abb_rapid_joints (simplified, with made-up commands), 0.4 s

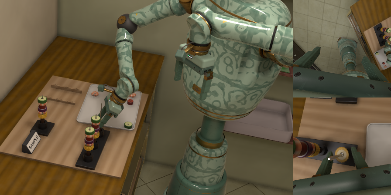R joints 45 45 -97 97 36 -75 -50, 398 -282 101, 45 -22 -87, -44 -90 0, 47. L joints 128 43 -112 104 151 -107 90, 409 211 560, 0 0 -100, 0 -100 0, 110. Torso joints 601. Base. Camera 1271 1033 1254, -54 -64 -54, -80 58 12
T_ROB_R: MoveAbsJ [45.3,45.2,-97.3,96.8,35.9,-75.2,-50.3], v10, fine, tool0;
T_ROB_R: g_MoveTo 47.5;
T_ROB_L: MoveAbsJ [127.5,43.0,-111.8,104.4,150.9,-107.4,90.1], v10, fine, tool0;
T_ROB_L: g_MoveTo 110.0;
Set_torso [601.3];
Set_base [0.0,0.0,0.0];

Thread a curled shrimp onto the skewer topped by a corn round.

T_ROB_R: MoveAbsJ [44.5,49.7,-96.0,109.7,38.3,-86.2,-44.0], v150, fine, tool0;
T_ROB_L: MoveAbsJ [127.5,43.0,-111.8,104.5,150.9,-107.3,90.2], v10, fine, tool0;
Set_base [0.1,-0.1,0.0];
